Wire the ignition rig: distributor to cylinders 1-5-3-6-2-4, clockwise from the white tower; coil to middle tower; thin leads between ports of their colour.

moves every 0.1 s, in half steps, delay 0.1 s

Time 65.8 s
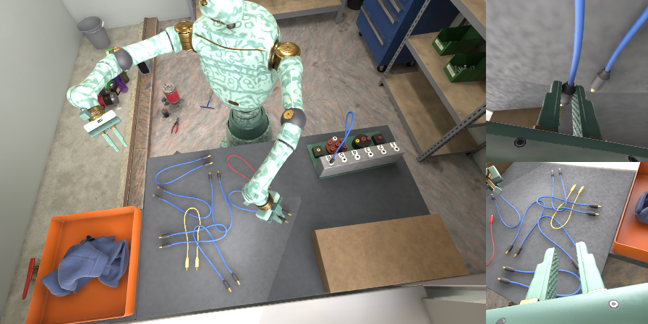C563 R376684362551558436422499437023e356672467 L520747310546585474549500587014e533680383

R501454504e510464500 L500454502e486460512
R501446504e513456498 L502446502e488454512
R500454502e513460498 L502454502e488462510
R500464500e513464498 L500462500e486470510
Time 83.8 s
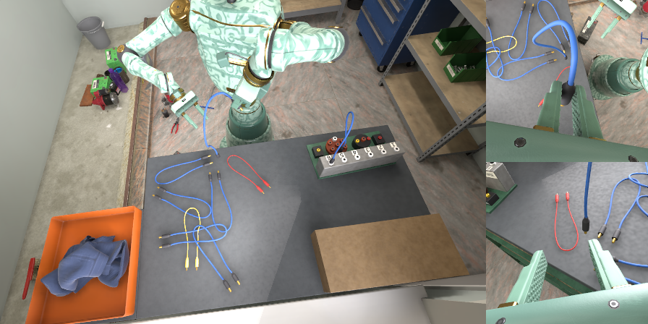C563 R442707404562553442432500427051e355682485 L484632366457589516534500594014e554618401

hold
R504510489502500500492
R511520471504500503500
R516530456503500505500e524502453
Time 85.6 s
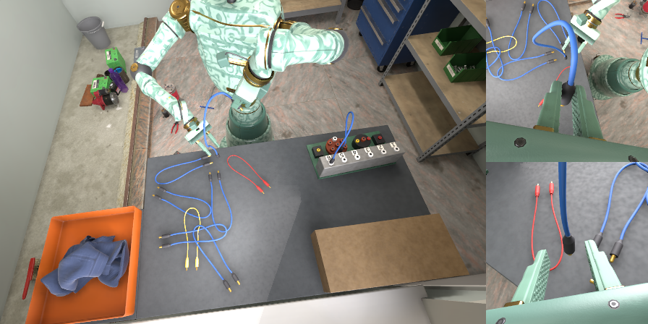C563 R453727381558561446432500427043e372688464 L484632366457589516534500594014e554619401

R513514486499500496500
R517518485498500498500
R517516485498500498500
R512512490
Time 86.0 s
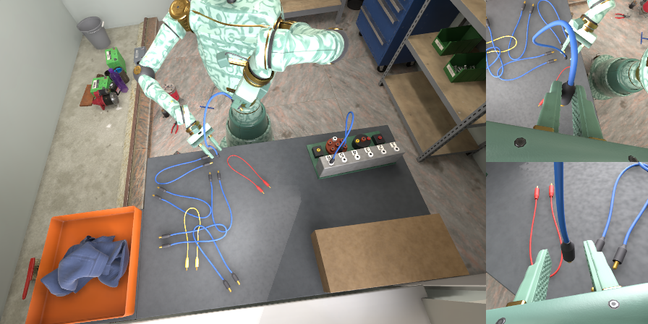C563 R456730378559560446432500427040e375690462 L484632366457589516534500594014e554619401

R507506495
R502502498
hold
hold
R500498500498500500461
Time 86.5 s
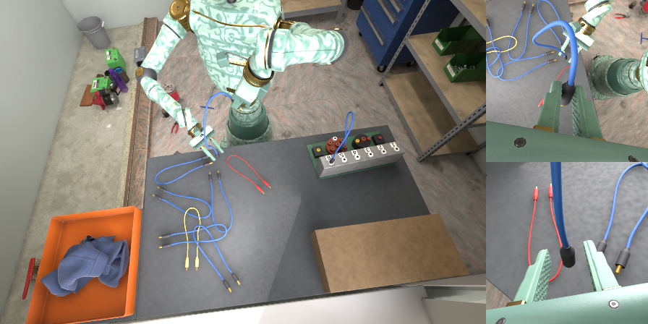C563 R457731376559559446432501427040e377692461 L484632366457589516534500594014e554619401

hold
hold
hold
R500496502 L502500502
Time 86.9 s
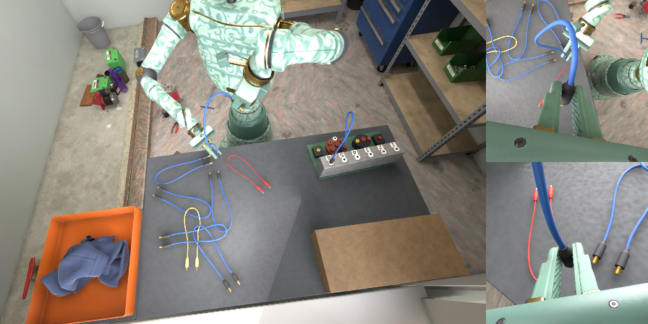C563 R457731376559559445432500427015e377692461 L484632366457589516534500594014e554619401

R500476502 L502512502
R498450502 L500528500502500502500
R494422501500502500500 L500546498503498509500
R491402503498502498500 L503558494505494515500
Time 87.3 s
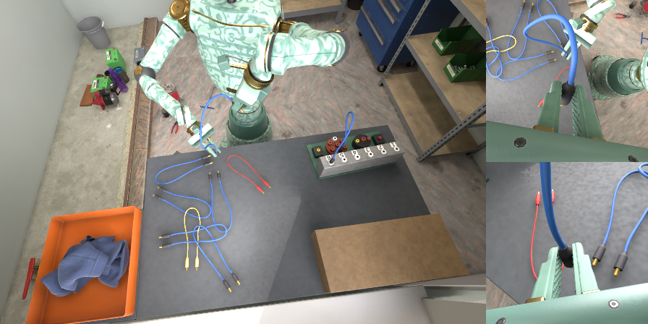C563 R457726376559559445432500427015e375689461 L484636366456589516534500594014e556622400

R487388506e472440499 L504566490508490524500
R480380509498500498500e471434503 L504570489509488528500
R474380512497502495500e470438509 L505570485509486532500
R467382517497502495500 L506570477508482536500
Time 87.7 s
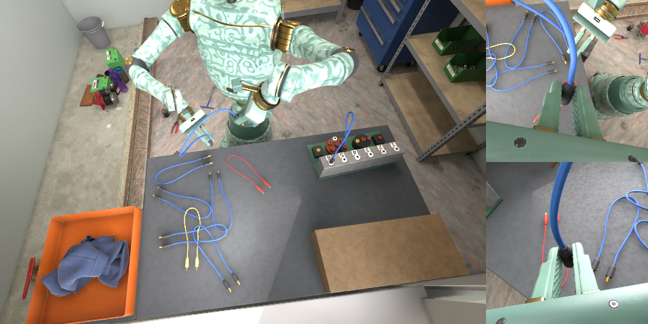C563 R453699378559557443431500428015e368674461 L485652363439578517527500596014e570640398

R457386523496502497500 L506568466507478540500
R452394528494502497500 L505560458505474541500
R449418536495502495500 L503546450502470535500
R450444540 L499532447501470527500
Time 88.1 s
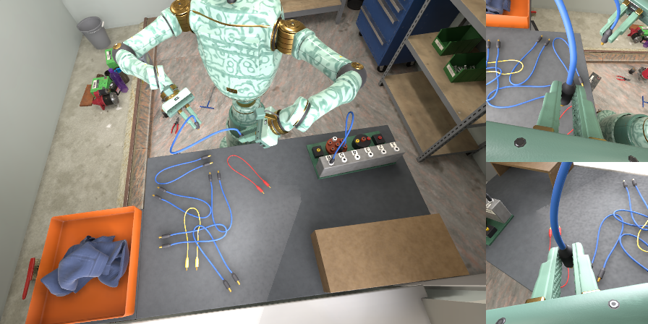C563 R445678383560554441430500429015e362665466 L486665356419558510512500599014e579652401

R459470536498502498500 L496516453499476516500
R471490527 L496506463499482506500
R485498516500502500500 L498502479500490502500
hold
